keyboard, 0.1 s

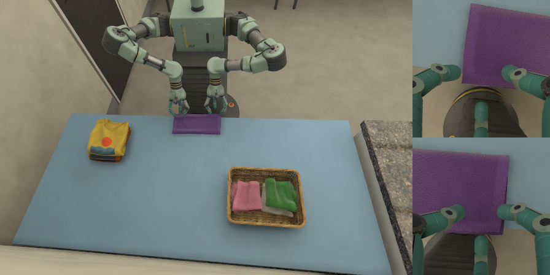R -214 973 721, -3 93 -38, -88 16 45, 45, tips 0 -30 146, 26 15 147, -26 15 147. L -15 975 731, -3 91 -41, -82 -26 -51, 56, tips 0 36 146, 31 -18 146, -31 -18 146. Base. Camera 1835, -6 87 49, 100 7 0

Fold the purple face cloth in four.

R> d1 r2 s5 i1 q1 L> d1 r1 q3 j1
